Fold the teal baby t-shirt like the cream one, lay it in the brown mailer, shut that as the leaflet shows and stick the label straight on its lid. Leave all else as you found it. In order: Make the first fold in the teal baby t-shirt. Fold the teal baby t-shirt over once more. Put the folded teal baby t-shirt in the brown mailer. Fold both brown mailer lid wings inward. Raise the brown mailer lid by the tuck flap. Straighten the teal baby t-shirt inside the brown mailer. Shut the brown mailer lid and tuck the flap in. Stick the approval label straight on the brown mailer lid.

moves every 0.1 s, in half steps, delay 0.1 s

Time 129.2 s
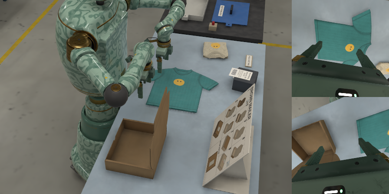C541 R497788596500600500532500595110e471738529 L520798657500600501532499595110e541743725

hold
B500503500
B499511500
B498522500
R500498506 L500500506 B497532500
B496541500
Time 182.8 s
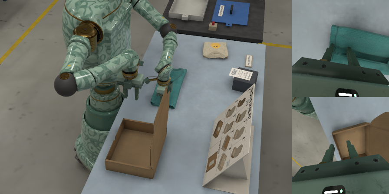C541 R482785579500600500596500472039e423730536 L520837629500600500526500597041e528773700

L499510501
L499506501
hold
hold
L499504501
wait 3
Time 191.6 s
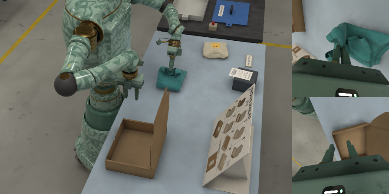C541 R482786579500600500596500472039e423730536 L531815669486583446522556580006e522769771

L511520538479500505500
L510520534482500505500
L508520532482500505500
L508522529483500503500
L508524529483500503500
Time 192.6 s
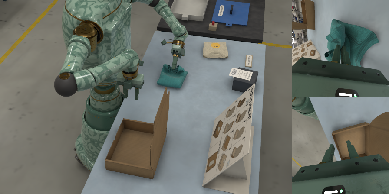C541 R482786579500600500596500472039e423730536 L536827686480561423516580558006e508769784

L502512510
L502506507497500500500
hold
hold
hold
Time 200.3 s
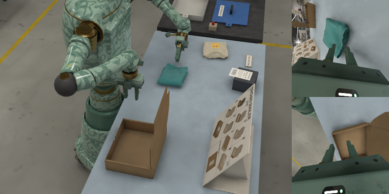C541 R482786579500600500596500472039e423730536 L542826707478558421515582556031e504761791

L498478496513498495500
L498474493517500494503
L498472493521500495500
L497472492524500495500
L497476489525500494500
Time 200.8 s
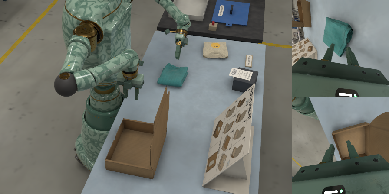C541 R482786579500600500596500472039e423730536 L541820706482570431518572567038e507754793

L497480486522500494504
L495488485522500494500
L495494479522500494500
L492498471524500495500
L489498462524500495503
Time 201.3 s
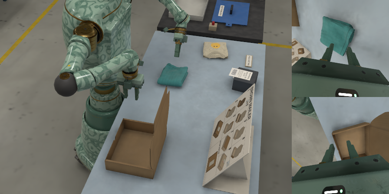C541 R482786579500600500596500472039e423730536 L540817702486584448522554581042e512755789

L487498458524500495500
L486498454524500495500
L486498451524500492500
L486498448524500492504
L486498451524498495500
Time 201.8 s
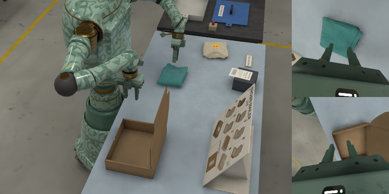C541 R482786579500600500596500472039e423730536 L537817690492594468525533591049e523764775

L486498454521498495500
L487498458520500494500
L487500461520500494500
L488502464521500495500
L489504468520500497503
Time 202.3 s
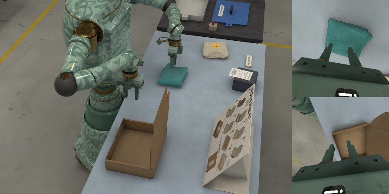C541 R482786579500600500596500472039e423730536 L534817678497599487526513596049e533767755

L491508469518500495500
L489512468518500495500
L489514468518500495500
L489514471517500497500
L492514476514500497500
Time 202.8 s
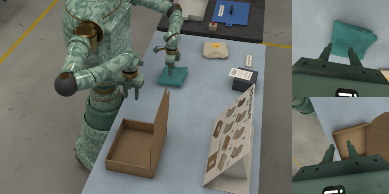C541 R482786579500600500596500472039e423730536 L531820670501600505526495597052e539766737

L494512480513500495500
L495510485508500497500
L495506490504500498500
L497504497503500500500
hold
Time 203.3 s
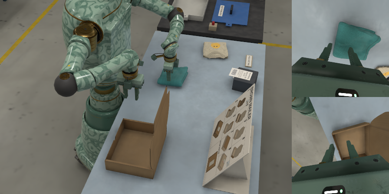C541 R482786579500600500596500472039e423730536 L530823665504599513525486596052e539766729

hold
hold
L498500496500500500497
L497502492501500499496
L494506489
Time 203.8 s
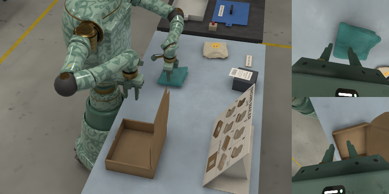C541 R482786579500600500596500472039e423730536 L530823665504599514525485596048e539766728

L494510486503502500497
L494512489503502500500
L497512492503500500500
L497516497e490516493
L499520499
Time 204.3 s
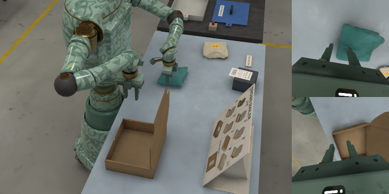C541 R482786579500600500596500472039e423730536 L529827662504599516526483595045e538768724

L499522501
L499524501
L500526503
L501522501
L499516501
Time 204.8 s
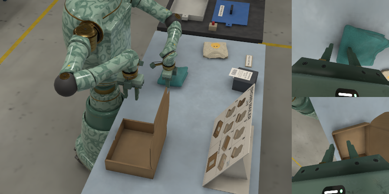C541 R482786579500600500596500472039e423730536 L529833662504599516526483595045e535772724

L499512501
hold
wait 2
L500500500
L500502500
L500504500
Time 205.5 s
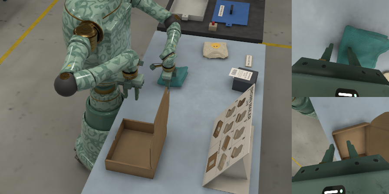C541 R482786579500600500596500472039e423730536 L529835662504599516526483595045e534773724

hold
L499502501
L500504503
L500504503
L500504500
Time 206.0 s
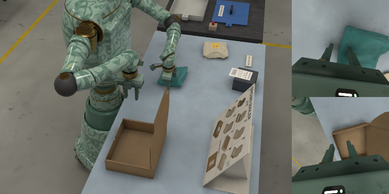C541 R482786579500600500596500472039e423730536 L529836663504599516526483595045e534774725

hold
hold
L500502503
hold
L499502501500500500495
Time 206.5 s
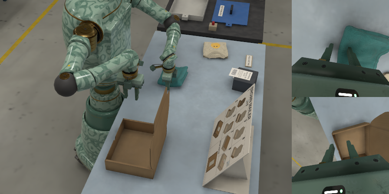C541 R482786579500600500596500472039e423730536 L529837663504599516526483595045e534774725

hold
L500502500
hold
L500502500500500500494
hold
hold
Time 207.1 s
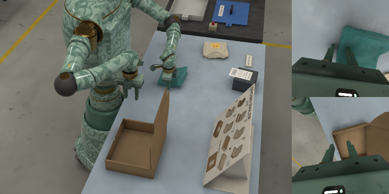C541 R482786579500600500596500472039e423730536 L529837663505598517526482595034e534774724

hold
L499502499499500499494
hold
hold
L499504501499500501500
L499502501499500501494
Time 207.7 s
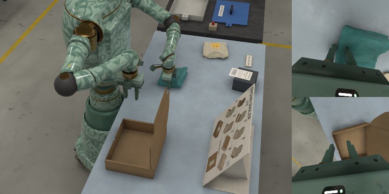C541 R482786579500600500596500472039e423730536 L529837663505598517526483595029e534774724

hold
L499504499500500500497
hold
L499502499499500501492
hold
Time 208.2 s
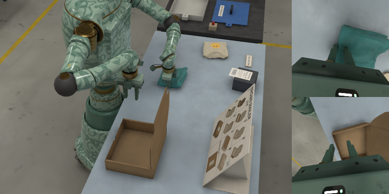C541 R482786579500600500596500472039e423730536 L529836663505598517526483595016e534774724

hold
hold
L499502501500500500494
hold
L499504501500500500494
hold
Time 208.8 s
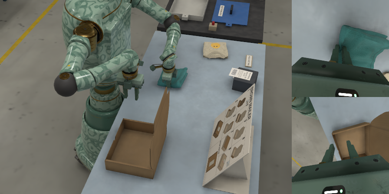C541 R482786579500600500596500472039e423730536 L529836662505598517526483595007e534773724

hold
hold
L500502500
hold
L500504503
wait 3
L500502500
hold
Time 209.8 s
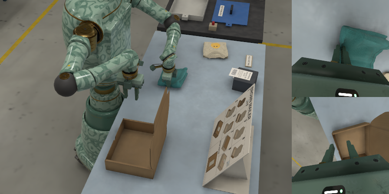C541 R482786579500600500596500472039e423730536 L529836662504599517526483595006e534773724

hold
L500504503
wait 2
L501498501
L500494503497500500500
L500486506497500500490
L500478506497500500500
L502470504497500500500
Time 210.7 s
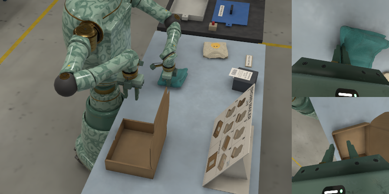C541 R482786579500600500596500472039e423730536 L529834663504599515526484595004e535772726

L502466504496500502500
L502466507496500502500
L502466507496500502500
L502464507496500502500
L500462506496500502500
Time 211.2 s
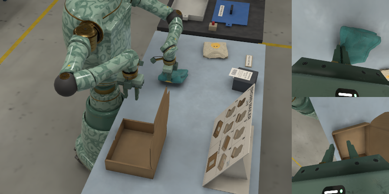C541 R482786579500600500596500472039e423730536 L530825665503599511526488596004e538767730

L502458507
L503454508496500502500
L502448507496500502500e512474517
L500446508496500502500
L500446508496500502500
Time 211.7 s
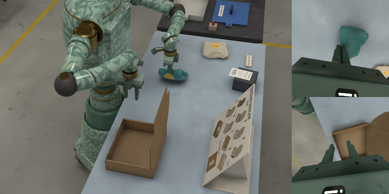C541 R482786579500600500596500472039e423730536 L530813667502600507526492596004e542759734

L503446508496500502500
L503446508496500502500
L500448508494500503500
L500454508496500502500
L500458506496500502500e505478510
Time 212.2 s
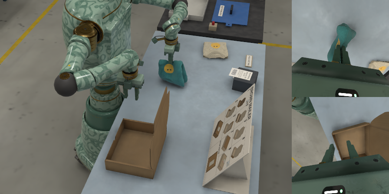C541 R482786579500600500596500472039e423730536 L531799669501600502526498596004e545750738

L502462504
L502470504497500500500
L500478503
L500486503499500501500
hold
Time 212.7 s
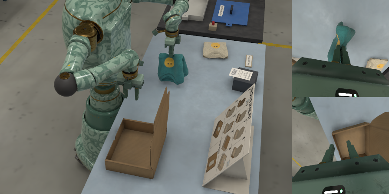C541 R482786579500600500596500472039e423730536 L531791670501600500526500597004e546745739

L499498501
hold
hold
hold
hold
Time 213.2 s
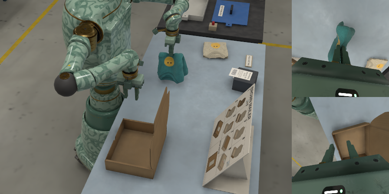C541 R482786579500600500596500472039e423730536 L531790670500600500526500597004e546745740

hold
hold
hold
hold
hold
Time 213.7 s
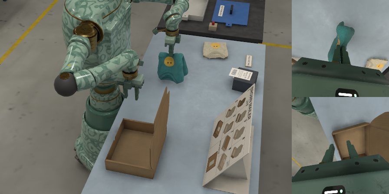C541 R482786579500600500596500472039e423730536 L531790670500600500526500597004e546745740

hold
hold
hold
hold
hold
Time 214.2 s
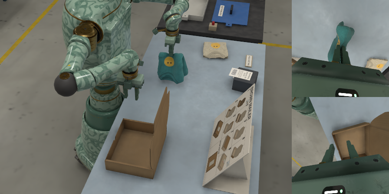C541 R482786579500600500596500472039e423730536 L531790670500600500526500597004e546745740

hold
hold
hold
hold
hold
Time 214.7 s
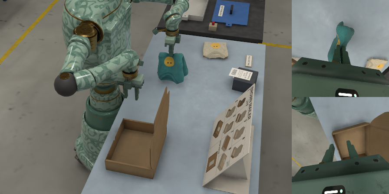C541 R482786579500600500596500472039e423730536 L531790670500600500526500597004e546745740

hold
hold
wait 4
L498494496
L494488492
L490480485
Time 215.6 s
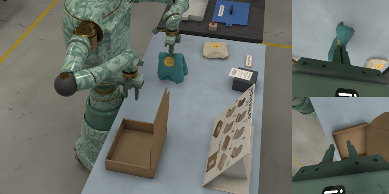C541 R482786579500600500596500472039e423730536 L531790669500600500526500597004e546744739

L487474476
L484468471500498500500
L479466467
L478466463e506474456
L479468461e503478453
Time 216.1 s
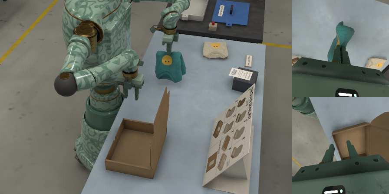C541 R482786579500600500596500472039e423730536 L527782662500600500525500597004e548737729

L480472462e500478453
L479476461e499478455
L478482460e496484455
L479484458e494486453
L477488451e491488448
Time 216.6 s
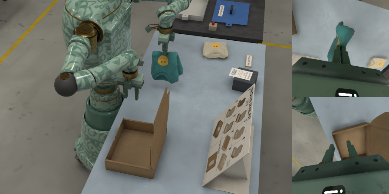C541 R482785579500600500596500472039e423730536 L521776651500600500525500597004e547731716

L477488446e488490442
L476488441e484490438
L473490441e483492443
L473490444e480492443
L477490448
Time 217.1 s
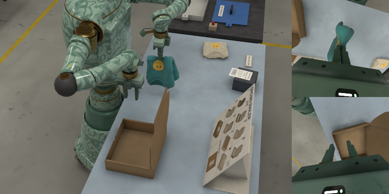C541 R482786579500600500596500472039e423730536 L515773636500600500525500597004e543728700

L480492454
L482494461499500501500
L486496471
L492496482
L497498492
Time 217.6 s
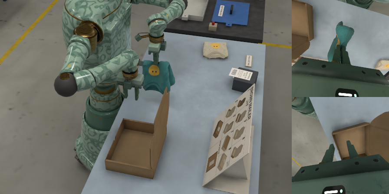C541 R482786579500600500596500472039e423730536 L511772626500600500525500597004e539727691

hold
hold
hold
B500499500
B500496500
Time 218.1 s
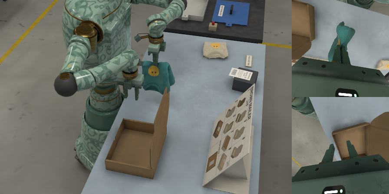C541 R482786579500600500596500472039e423730536 L510772625500600500525500597004e539727690

B501490500
B501484500
B501478500
B501473500
B501469501
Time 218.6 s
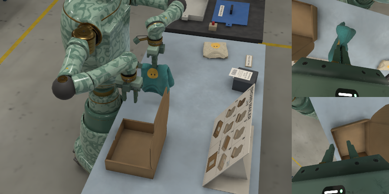C541 R480786571500600500596500472039e420730527 L508772618500600500525500597004e536727681

B502464501
B502460500
B502456500
B502453500
B503451501
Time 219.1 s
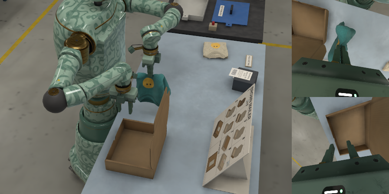C541 R474786551500600500596500472039e415730506 L503772598500600500525500597004e530727661

B503449501
B503447500
B502446500
B502446500
B502446501
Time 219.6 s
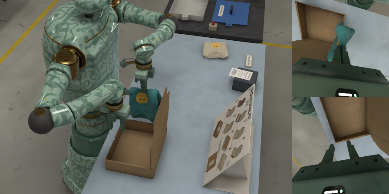C541 R467786524500600500596500472039e407730479 L495772571500600500525500597004e522727634

B503447501
B503449500
B502452500
B502454500
B502457501
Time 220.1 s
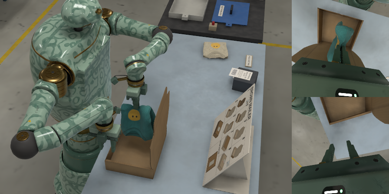C541 R460786498500600500596500472039e400730453 L488772544500600500525500597004e515727608

B502461500
B502466500
B502471500
B501475501
B501480500
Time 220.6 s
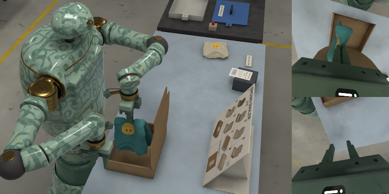C541 R455786480500600500596500472039e396730436 L483772526500600500525500597004e510727591

B500486500
B500492500
hold
hold
hold
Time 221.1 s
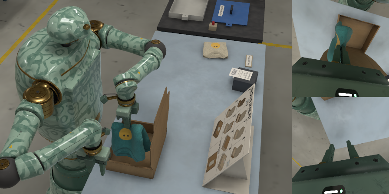C541 R453786475500600500596500472039e395730432 L481772521500600500525500597004e509727587

hold
hold
hold
hold
hold
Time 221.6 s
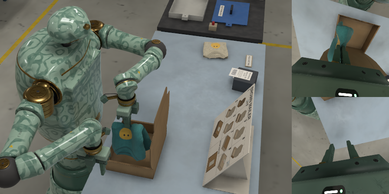C541 R453786475500600500596500472039e395730432 L482772521500600500525500597004e509727587

hold
hold
hold
hold
hold
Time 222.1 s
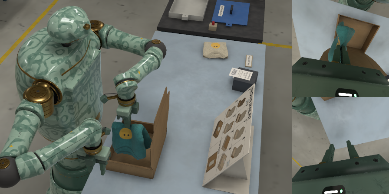C541 R453786475500600500596500472039e395730432 L482772521500600500525500597004e509727587

hold
hold
hold
hold
hold
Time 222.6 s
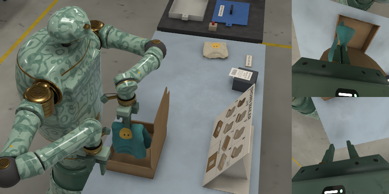C541 R453786475500600500596500472039e395730432 L482772521500600500525500597004e509727587

hold
hold
hold
hold
L499504501
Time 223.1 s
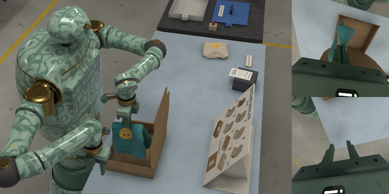C541 R453786475500600500596500472039e395730432 L482772521500600500525500597004e509727587

L499508501
L500516503
L500522503
L500530506
L500534506
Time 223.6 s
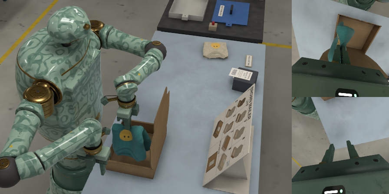C541 R453786475500600500596500472039e395730432 L482776522500600500525500597004e510730588

L499538507
L502538507e502536507
L502538507e500538508
L500538508e500534508
L499536510e500528508
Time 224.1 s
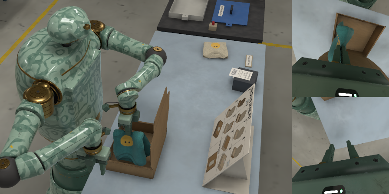C541 R453785475500600500596500472039e395730432 L482786524500600500525500597004e510739590

L500532511e500526511
L505526513497502500500
L505524515
L504524523493500502500
L507522528490498502500
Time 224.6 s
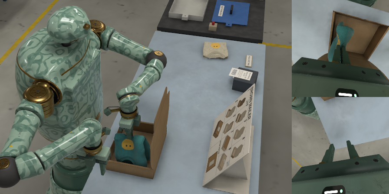C541 R453786475500600500596500472039e395730432 L482794527500600498526502597004e511746595

L508520532490500502500
L508520532490500502500
L509522531489500503500
L508524532489500503500e500544558
L508526535490500505500e495546558
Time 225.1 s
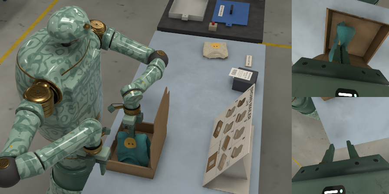C541 R453786475500600500596500472039e395730432 L485801535497599488525512596004e513756610

L508528535490500502500
L511530535490500502500
L510532536489500503500
L510534536489500503500
L510534536490500502500
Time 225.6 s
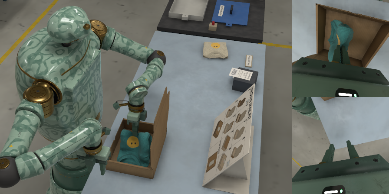C541 R453786475500600500596500472039e395730432 L487809545494597478525522594004e509766627

L510532534490500502500
L509532531490500502500
L507532528493500502500
L507532528493498502500
L508534527493498502500
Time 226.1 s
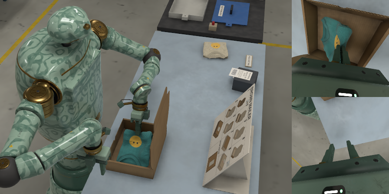C541 R453786475500600500596500472039e395730432 L489817553492595471524530592004e503773641

L506534525493500502500
L506532525
L505530524496500502500
L505528521496500502500
L505524518494500500500
